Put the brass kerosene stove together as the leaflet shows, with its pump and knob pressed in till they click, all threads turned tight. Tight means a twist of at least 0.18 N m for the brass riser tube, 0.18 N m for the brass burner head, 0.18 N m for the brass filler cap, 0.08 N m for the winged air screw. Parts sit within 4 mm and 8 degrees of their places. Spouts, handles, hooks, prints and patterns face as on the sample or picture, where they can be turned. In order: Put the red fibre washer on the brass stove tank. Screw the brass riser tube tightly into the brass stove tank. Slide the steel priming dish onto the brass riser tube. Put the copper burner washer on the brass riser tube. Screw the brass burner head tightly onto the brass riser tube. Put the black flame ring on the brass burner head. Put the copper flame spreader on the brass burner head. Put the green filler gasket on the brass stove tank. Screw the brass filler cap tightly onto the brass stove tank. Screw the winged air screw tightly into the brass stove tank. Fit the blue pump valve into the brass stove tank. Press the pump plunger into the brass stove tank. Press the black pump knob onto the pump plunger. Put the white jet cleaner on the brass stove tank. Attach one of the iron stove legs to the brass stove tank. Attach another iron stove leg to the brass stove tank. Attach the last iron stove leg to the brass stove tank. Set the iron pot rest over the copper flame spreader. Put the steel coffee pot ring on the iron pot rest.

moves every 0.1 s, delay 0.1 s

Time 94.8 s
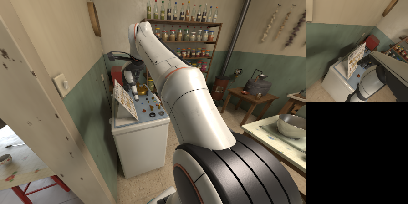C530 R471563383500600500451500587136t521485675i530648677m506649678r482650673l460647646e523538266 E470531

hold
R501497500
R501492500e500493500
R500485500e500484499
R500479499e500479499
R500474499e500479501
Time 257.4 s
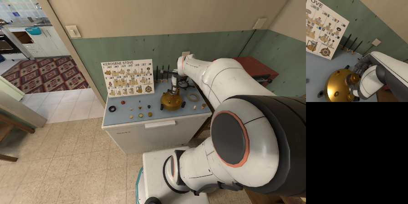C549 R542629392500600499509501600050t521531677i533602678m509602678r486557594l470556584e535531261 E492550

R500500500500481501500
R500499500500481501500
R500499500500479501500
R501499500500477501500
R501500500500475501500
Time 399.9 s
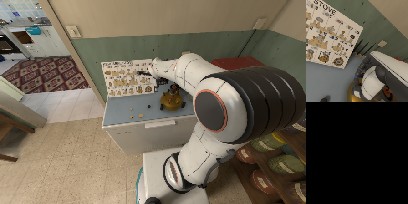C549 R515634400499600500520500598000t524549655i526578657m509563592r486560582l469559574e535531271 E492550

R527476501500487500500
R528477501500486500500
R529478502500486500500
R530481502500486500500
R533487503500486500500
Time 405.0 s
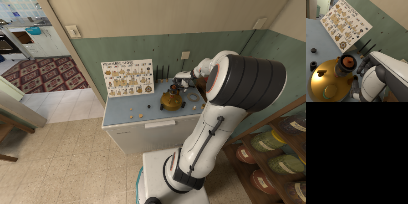C550 R556645403500600499447501585015t525540655i525590657m509562600r486559588l469558579e545535290 E492550

Rt500504500i500499500m500500503r500500503l500500502
R501497499m500500503r500500503l500500502
R501489498
R502480498m500500503r500499502l501499502
R509472495500501500500
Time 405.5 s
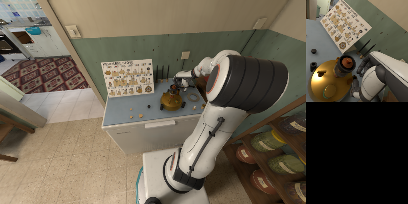C550 R556640402500600500447500585010t525544655i525589657m509562605r486559592l469558582e544534288 E492550

R517467491500502500500r500499502
R525464487500503500500r500499501l501499501
R528465485500503500500r500499501
R528467486500503500500
R524471488l500499501
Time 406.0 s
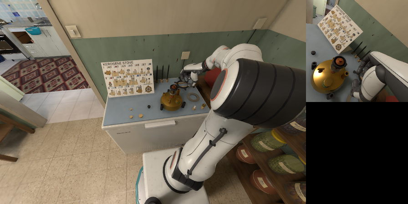C549 R568622396500600501452499588010t525544655i525589657m509562606r486557594l470556584e543532280 E492550

R520476490499502500500
R516482492499502500500
R510488494
R506492496
hold
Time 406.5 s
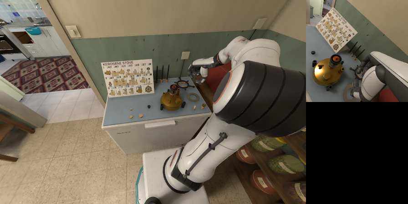C549 R576613393500600501454499589010t525544655i525589657m509562606r486557594l470555584e543532278 E492550

hold
hold
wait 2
Rt500496505i498506507
Rt499480517i496524519
Rt500463522i495545520
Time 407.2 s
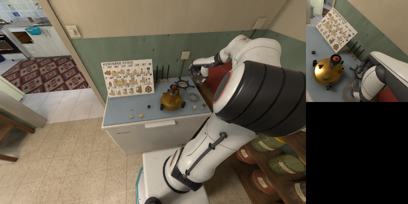C549 R576613393500600500454500589014t525542658i524593661m509562606r486557594l470555584e543532278 E492550

Rt500450515i497546512
Rt499459504i501529502
Rt497477498i502515498
Rt497491498
hold
